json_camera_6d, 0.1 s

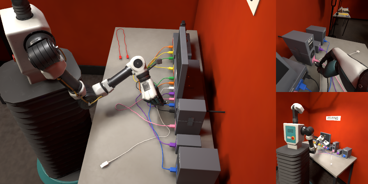R 116 49 1254, 56 58 59, -4 73 -68, 3, tips 16 34 124, 16 60 126, 7 45 63, -10 43 56, -22 41 52. Base. Camera 1089, 0 -68 -73
{"arm": {"position": [0.116, 0.049, 1.254], "rotation": [0.827, -0.355, -0.435, -0.043, 0.732, -0.680], "gripper": 0.003, "thumb": [0.016, 0.034, 0.124], "index": [0.016, 0.060, 0.126], "middle": [0.007, 0.045, 0.063], "ring": [-0.010, 0.043, 0.056], "little": [-0.022, 0.041, 0.052]}, "base": [0.000, 0.000, 0.000]}

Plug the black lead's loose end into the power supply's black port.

{"arm": {"position": [0.117, 0.050, 1.254], "rotation": [0.828, -0.355, -0.434, -0.043, 0.732, -0.680], "gripper": 0.000, "thumb": [0.017, 0.041, 0.122], "index": [0.017, 0.052, 0.124], "middle": [0.007, 0.046, 0.063], "ring": [-0.010, 0.043, 0.056], "little": [-0.021, 0.041, 0.051]}, "base": [-0.003, -0.009, 0.003]}
